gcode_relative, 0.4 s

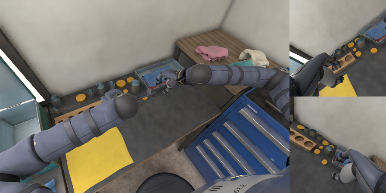R 540 -47 163, 7 12 -99, 98 19 9, 25, tips 15 27 124, 24 67 126, 7 67 125, -10 40 66, -22 39 60. L 494 178 163, 9 0 -100, -98 -20 -9, 25, tips 15 -27 125, 24 -67 126, 6 -67 125, -10 -41 66, -22 -39 60. Base. Camera 170 213 665, 55 -26 -80, -33 -94 8

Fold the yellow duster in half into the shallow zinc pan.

T1 G91 G1 X-5.6 Y16.0 Z0.1 A-0.1 B0.5 C0.0 S65.7
T1 M100 (thumb) 0.0 -22.0 0.2
T1 M100 (index) 0.0 21.5 0.1
T1 M100 (middle) 0.3 22.4 -0.5
T2 G91 G1 X-6.2 Y17.2 Z-0.3 A0.2 B0.7 C0.0 S65.7
T2 M100 (thumb) -0.1 22.4 0.1
T2 M100 (index) 0.0 -21.4 0.3
T2 M100 (middle) 0.3 -22.1 -0.1
